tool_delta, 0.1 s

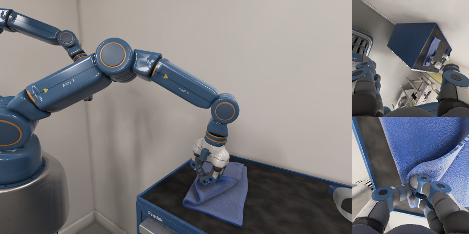R 92 285 495, -17 97 15, 74 23 -63, 0, tips 0 -8 111, 16 9 114, -16 9 114. L -315 44 756, 56 82 -11, 83 -56 3, 115, tips 0 72 116, 15 -71 117, -15 -71 117. Camera 1305, 0 21 98, 100 -2 0

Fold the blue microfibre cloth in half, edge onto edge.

R500500500t500507496i500495497m501493496 L500500500
